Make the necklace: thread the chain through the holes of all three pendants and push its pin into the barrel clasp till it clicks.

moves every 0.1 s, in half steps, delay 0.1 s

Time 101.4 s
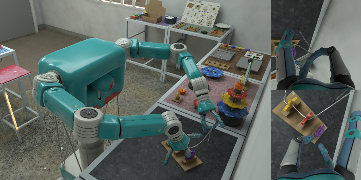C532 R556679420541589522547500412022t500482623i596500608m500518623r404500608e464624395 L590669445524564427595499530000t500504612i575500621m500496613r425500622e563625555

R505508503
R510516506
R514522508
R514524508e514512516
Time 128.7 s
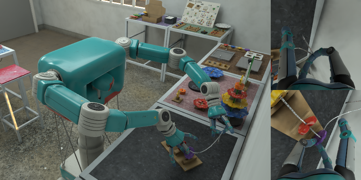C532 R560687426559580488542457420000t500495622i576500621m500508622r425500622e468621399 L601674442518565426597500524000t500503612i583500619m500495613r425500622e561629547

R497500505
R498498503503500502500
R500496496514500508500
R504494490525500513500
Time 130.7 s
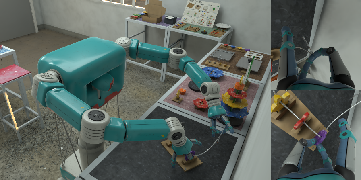C532 R561688423542588522547500412001t500495622i576500621m500508622r425500622e468630400 L601674442518565426597500524000t500503612i583500619m500495613r425500622e561629547

Rt500498500m500502500
Rt500497500m500503500
Rt500496500m500504500
Rt500491500i509500495m500508500r490500495
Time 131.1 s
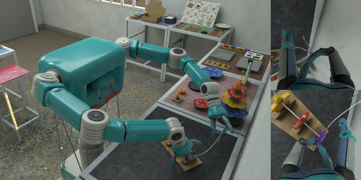C532 R561688423542588522547500412007t500491623i576500621m500511623r425500622e468630400 L601674442518565426597500524000t500503612i583500619m500495613r425500622e561629547

Ri514500492m500506500r488500494
Rt500494500r488500493
Ri509500494r490500493
Ri507500495r492500494
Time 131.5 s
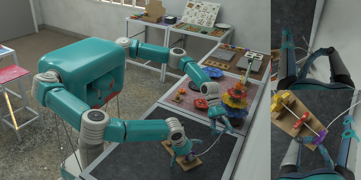C532 R561688423542588522547500412021t500483623i589500614m500518623r413500616e468630400 L601674442518565426597500524000t500503612i583500619m500495613r425500622e561629547

Ri506500495r493500494
Rr495500496
R499496502499500502500
Ri502500499
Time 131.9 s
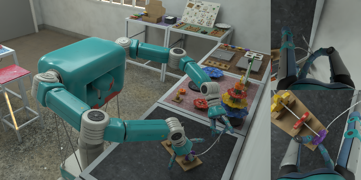C532 R561688423542588522547500412022t500482623i595500609m500518623r405500609e469630400 L601674442518565426597500524000t500503612i583500619m500495613r425500622e561629547

R496490500
R490482496
R484466492
R482452491
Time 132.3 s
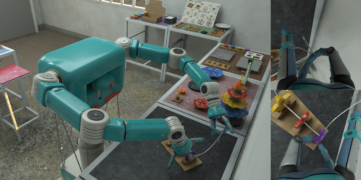C532 R560686422541589522547500412022t500482623i597500608m500518623r404500609e467627398 L601674442518565426597500524000t500503612i583500619m500495613r425500622e561629547

R484438492
R486432496
R491440499
R496456502
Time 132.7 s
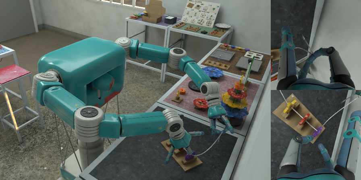C532 R557672421541588522547500412022t500482623i596500608m500518623r404500609e464621395 L601674442518565426597500524000t500503612i583500619m500495613r425500622e561629547

R497476501
hold
hold
hold
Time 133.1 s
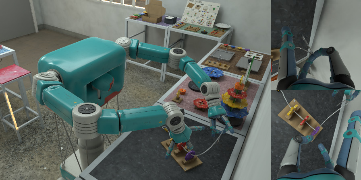C532 R557669421541589522547500412022t500482623i596500608m500518623r404500609e464619395 L601674442518565426597500524000t500503612i583500619m500495613r425500622e561629547

hold
hold
hold
hold
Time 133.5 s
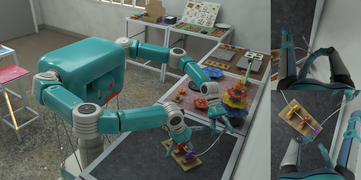C532 R557669421541589522547500412022t500482623i596500608m500518623r404500609e464620395 L601674442518565426597500524000t500503613i583500619m500495613r425500622e561629547

hold
hold
hold
hold
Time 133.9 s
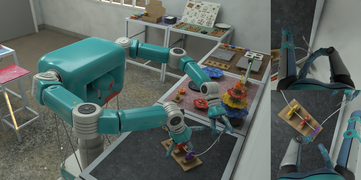C532 R557669421541589522547500412022t500482623i596500608m500518623r404500609e464620395 L601674442518565426597500524000t500503613i583500619m500495613r425500622e561629547

hold
hold
hold
hold
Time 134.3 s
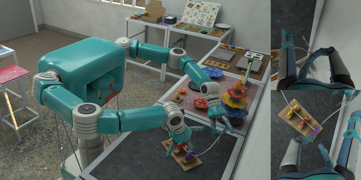C532 R557669421541589522547500412022t500482623i596500608m500518623r404500609e464620395 L601674442518565426597500524000t500503612i583500619m500495613r425500622e561629547

hold
Rt500497501m500503501
Rt500484505m500516505
Rt500466505m500535505
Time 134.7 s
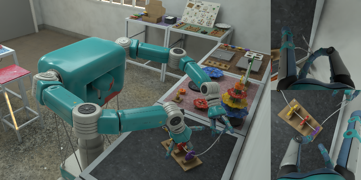C532 R557669421541589522547500412032t500477625i596500608m500522625r404500609e464620395 L601674442518565426597500524000t500503613i583500619m500495613r425500622e561629547

Rt500457500m500546500
Rt500462495m500539495
Rt500477495
hold
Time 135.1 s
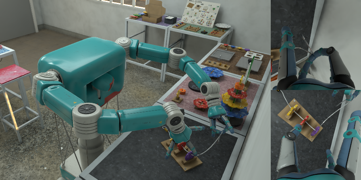C532 R557669421541589522547500412119t500433625i596500608m500566625r404500609e464620395 L601674442518565426597500524000t500503612i583500619m500495613r425500622e561629547

hold
hold
hold
R497496505498496499500t500509500m500491500 L490498508504498500500
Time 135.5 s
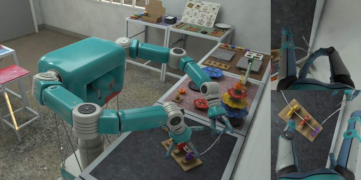C532 R557669421541589522547500412126t500427623i596500608m500572623r404500609e464620395 L601674442518565426597500524000t500503612i583500619m500495613r425500622e561629547

R495498511496490500500t500512500m500487500 L480500518510494504500
R490498520496480500500t500511500m500488500 L468500530516490508500
R488500528493472500500t500508500m500489500 L459504540524488510500
R487502529490468501500t500507500m500488500 L454506545529488511500
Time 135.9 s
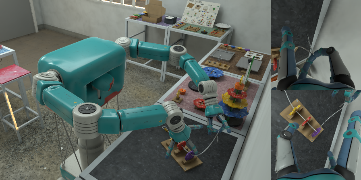C532 R556669424539589524556497417106t500439624i596500608m500559623r404500609e464620395 L596675447519572433596501529000t500503613i583500619m500495613r425500622e562622551

R487500529490466501500t500506500m500488500 L451508545530488512500
R486500531490466501500t500506499m500488499 L451508545530486512500
R487500532490464501500t500507499m500488495 L451508545529486511500
R487500532490464501500t500507500m500488492 L451508545529488511500
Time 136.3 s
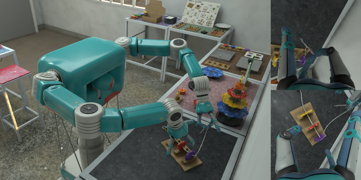C532 R553670430532591526575492435083t500448623i596500608m500544623r404500609e466620397 L586678457518586453592501538000t500503613i583500619m500495613r425500622e562615552

R486500531491466499500t500508500m500487489 L451508545530488512500
R486500531491466499500t500508498m500489493 L460512539528490512500
R486502531490464501500t500509495m500489496 L468516530526494511500
R487502532490466501500t500510492m500490499 L479524522523496512500
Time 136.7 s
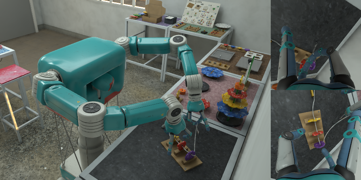C532 R550671437525593527590488458057t500458622i596500608m500529612r404500609e468621400 L576681466514595474589500546000t500503613i583500619m500495613r425500622e561613550

R487500532490466501500t500512490m500494499 L489526514522498511500
R487500532490464501500t500511493m500496500 L496522507516500508500
R486500531490466501500t500508496 L500512496509500505500
R485500533488466500500t500506499m500498500 L508506484503500502500
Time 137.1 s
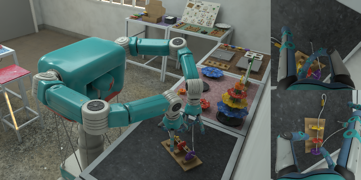C532 R547672444517595525598486487034t500473611i596500608m500521612r404500609e471621403 L575687469507599488588500547000t500503613i583500619m500495613r425500622e560616545

R485500533488464500500t500505500 L511504474
R487502532490464501500t500505500 L513506471
R487502532490466501500t500504499i499500501m500497498 L516508470
R487500532490466501500t500502500i499500500m500500499 L516512470
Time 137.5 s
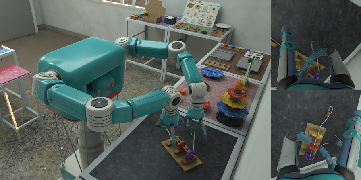C532 R544673450511597521598486511028t500479611i596500608m500520611r404500609e474620407 L577688463506599488588500547000t500503613i583500619m500495613r425500622e558619538

R485500533490466501500i500500499m500501500e515490518 L515516472
R486500531491466499500i501500499 L514518473e484524465
R486500531490466501500 L513518475
R487498532490466501500 L511512474
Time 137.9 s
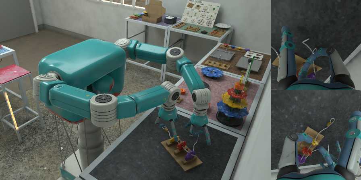C532 R541674457506598516592488537026t500480611i596500608m500520611r404500609e477618411 L581693457506599488589500547000t500503613i583500619m500495613r425500622e554624530

R485504533490466501500 L508518479
R487502532490464501500 L509508482
R485500533490464501500 L506502487
R486500534489466498500
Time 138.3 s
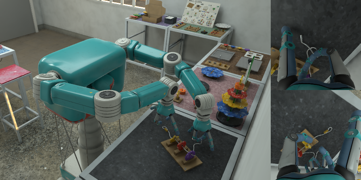C532 R538675464501600509577493564027t500480611i597500608m500520611r404500609e480618416 L583696452506599488588500547000t500503613i583500619m500495613r425500622e550628523

R487502532489466498500 Lt500492494i502500498
R486500531490468501500 Lt500497496i504500497m500507494r495500497
R487500529492470502500 Lt500505498i506500496m500498497r488500494
R489500522493476500500 Lt500510499i512500491m500492499r485500491
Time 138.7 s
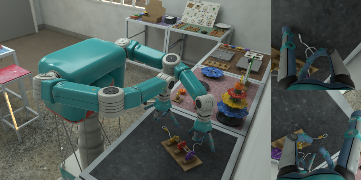C532 R535675470500600503561498579027t500480611i597500608m500520611r404500609e482617421 L583696452506599488588500547000t500504612i583500619m500495612r422500621e550628523

R494500513496486500500 Lt500510499i510500492m500491500r487500492
R496498507498494499500 Li506500495
R498496503500498500500 Li504500497
Lr495500496
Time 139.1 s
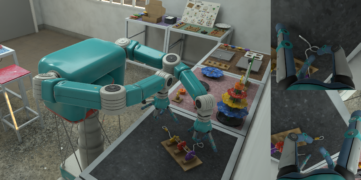C532 R534676472500600500553500585027t500480611i597500608m500520611r404500609e483617422 L583696452506599488588500547014t500514611i590500614m500486611r408500612e550628523

hold
Lt500499500i503500497
L497498505503502499500i503500497
L493502512506502501500i503500497
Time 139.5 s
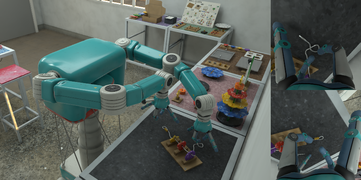C532 R534676472500600500553500585027t500480611i597500608m500520611r404500609e483617422 L583696452506599488589500547015t500514611i593500611m500486611r404500609e550628523

L490504520507502504500i502500498
L489506526509504505500
L487508529511504505500
L485508528511504505500i504500496
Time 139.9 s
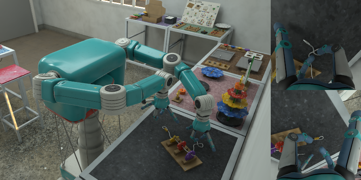C532 R534676472500600500553500585027t500480611i597500608m500520611r404500609e483617422 L581698457503600494590499544014t500514611i592500613m500486611r404500609e552628525

L489504522509504505500
L492502516507502504500
hold
hold
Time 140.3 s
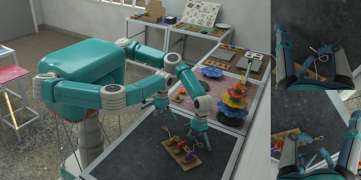C532 R534676472500600500553500585027t500480611i597500608m500520611r404500609e483617422 L579699461500600500591500542014t500514611i592500612m500486611r404500609e552628526

hold
L499498502
L498500503
L499500506
L498500508
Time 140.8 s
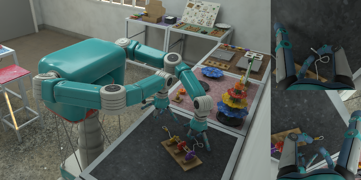C532 R534676472500600500553500585027t500480611i597500608m500520611r404500609e483617422 L579700461500600501591500542014t500514611i592500612m500486611r404500609e553628527

L497502505
L498506503
L497506501
L497506501
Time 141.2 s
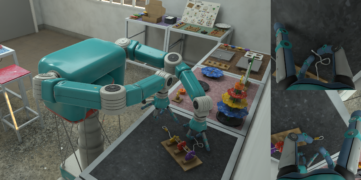C532 R534676472500600500553500585027t500480611i597500608m500520611r404500609e483617422 L579702462500600500591500542014t500514611i592500612m500486611r404500609e553629527

L499506502
L499506502
L499506502
L499506502
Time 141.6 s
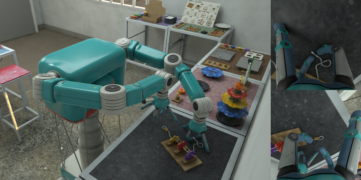C532 R534676472500600500553500585027t500480611i597500608m500520611r404500609e483617422 L579703462500600500591500542014t500514611i592500612m500486611r404500609e553630527

L499496502i505500496
Lt500501501m500500501
Li503500497
Li503500498
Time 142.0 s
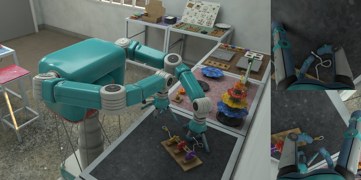C532 R534676472500600500553500585027t500480611i597500608m500520611r404500609e483617422 L579703462500600500591500542014t500514611i595500610m500486611r404500609e553630527

hold
Li502500498
Lt500495500m500505500
L500498500
Lt500495500m500505500
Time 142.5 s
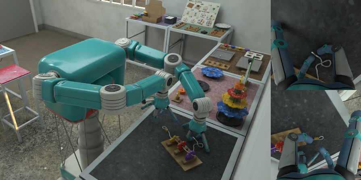C532 R534676472500600500553500585027t500480611i597500608m500520611r404500609e483617422 L579703462500600500591500542010t500512611i596500608m500488611r404500609e553630527

L497500501t500495500m500505500
Lt500495500m500505500
Lt500495500m500505500
Lt500499499i499500501m500502498
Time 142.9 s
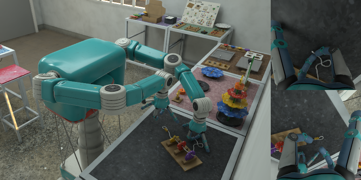C532 R534676472500600500553500585027t500480611i597500608m500520611r404500609e483617422 L579703462500600500591500542000t500506612i596500608m500493611r404500609e553630527

Lt500498496i496500503m500505495r502500501
Li495500504r503500503
Lt500496498i495500504m500506497r505500504
Li495500504r505500504
